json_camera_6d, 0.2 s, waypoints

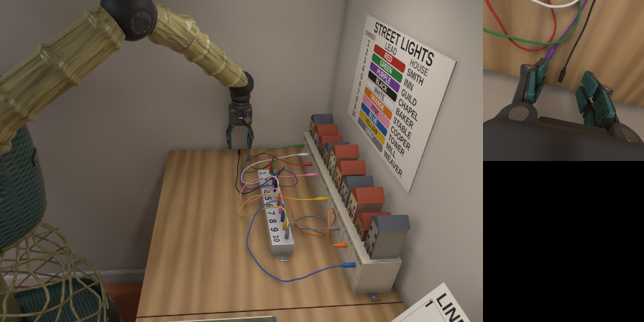R -7 -71 1292, -2 81 58, -100 2 -6, 60. Base. Camera 718, 1 -83 -55
{"arm": {"position": [-0.007, -0.071, 1.292], "rotation": [0.063, 0.580, -0.812, -0.998, 0.018, -0.065], "gripper": 0.060}, "base": [0.000, 0.000, 0.000]}

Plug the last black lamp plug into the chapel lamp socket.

{"arm": {"position": [-0.008, -0.055, 1.304], "rotation": [0.075, 0.578, -0.813, -0.997, 0.028, -0.072], "gripper": 0.060}, "base": [0.000, 0.000, 0.000]}
